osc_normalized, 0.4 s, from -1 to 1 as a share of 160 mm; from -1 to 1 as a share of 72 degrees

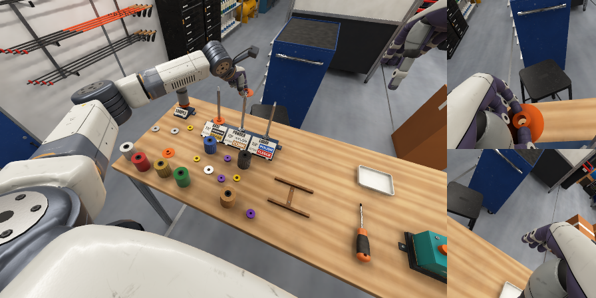R 611 -135 455, 0 0 -100, 100 0 0, 96, tips 15 -12 123, 21 106 124, 4 106 125, -13 107 122, -28 104 102. L 712 213 241, 13 -40 -91, -95 -30 0, 10, tips 18 -29 106, 18 -62 108, 7 -45 64, -10 -43 58, -21 -42 52. Base. Head 25 51. Camera 120 32 645, 57 27 -78, 43 -90 0

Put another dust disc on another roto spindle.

[0.000, 0.000, 0.000, 0.000, 0.000, 0.000, -1.00, 0.000, 0.000, 0.000, 0.000, 0.000, 0.000, 0.000, 0.000, 0.000, 0.000, 0.000, 0.000, 0.000, 0.000, 0.000, -0.001, -0.007, -0.316, 0.000, 0.000, 0.000, 0.86, 0.000, 0.000, 0.000, 0.000, 0.000, 0.000, 0.000, 0.000, 0.000, 0.000, 0.000, 0.000, 0.000, 0.000, 0.000, 0.000, 0.000, 0.000, 0.000, 0.000]
